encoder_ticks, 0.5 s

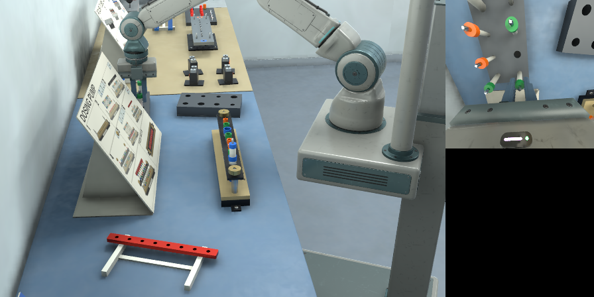R joints 6 53 19 69 -18 61 -100, 699 52 90, 0 0 -100, -91 -42 0, 17. Torso joints 501. Base. Camera -135 1564 844, 31 -82 -48, -94 -35 -1
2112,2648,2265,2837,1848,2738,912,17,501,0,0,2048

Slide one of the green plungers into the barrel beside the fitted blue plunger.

2114,2612,2273,2823,1857,2786,907,0,501,0,0,2048
